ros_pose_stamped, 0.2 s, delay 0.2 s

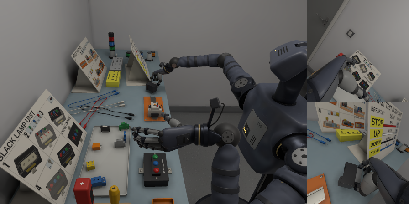R 466 -701 50, 23 20 -95, 63 -78 -1, 21, tips 9 24 123, 18 76 126, 7 45 63, -10 43 56, -22 42 51. L 533 112 348, 63 -76 -17, -76 -64 4, 96, tips 15 12 123, 21 -106 124, 4 -106 125, -13 -107 122, -28 -104 102. Base. Camera 566 624 753, -6 -84 -54, -100 4 5
right_pose: {position: {x: 0.4658, y: -0.7015, z: 0.0501}, orientation: {x: -0.932, y: -0.328, z: -0.143, w: 0.056}}
right_gripper: {position: 0.0213}
right_thumb: {thumb_x: 0.0092, thumb_y: 0.0242, thumb_z: 0.1230}
right_index: {index_x: 0.0183, index_y: 0.0764, index_z: 0.1258}
right_middle: {middle_x: 0.0066, middle_y: 0.0446, middle_z: 0.0627}
right_ring: {ring_x: -0.0103, ring_y: 0.0430, ring_z: 0.0556}
right_little: {little_x: -0.0219, little_y: 0.0422, little_z: 0.0511}
left_pose: {position: {x: 0.5326, y: 0.1117, z: 0.3485}, orientation: {x: 0.699, y: -0.310, z: 0.578, w: 0.286}}
left_gripper: {position: 0.0960}
left_thumb: {thumb_x: 0.0151, thumb_y: 0.0120, thumb_z: 0.1231}
left_index: {index_x: 0.0211, index_y: -0.1057, index_z: 0.1242}
left_middle: {middle_x: 0.0039, middle_y: -0.1062, middle_z: 0.1253}
left_ring: {ring_x: -0.0126, ring_y: -0.1069, ring_z: 0.1215}
left_little: {little_x: -0.0281, little_y: -0.1044, little_z: 0.1022}
base: {forward: 0.0000, left: 0.0000, turn_left: 0.000}

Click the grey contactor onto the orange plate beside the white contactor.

right_pose: {position: {x: 0.4650, y: -0.7005, z: 0.0425}, orientation: {x: -0.934, y: -0.320, z: -0.147, w: 0.058}}
right_gripper: {position: 0.0062}
right_thumb: {thumb_x: 0.0181, thumb_y: 0.0598, thumb_z: 0.1084}
right_index: {index_x: 0.0203, index_y: 0.0364, index_z: 0.1108}
right_middle: {middle_x: 0.0066, middle_y: 0.0446, middle_z: 0.0626}
right_ring: {ring_x: -0.0104, ring_y: 0.0433, ring_z: 0.0552}
right_little: {little_x: -0.0214, little_y: 0.0422, little_z: 0.0512}
left_pose: {position: {x: 0.5325, y: 0.1120, z: 0.3485}, orientation: {x: 0.699, y: -0.310, z: 0.578, w: 0.286}}
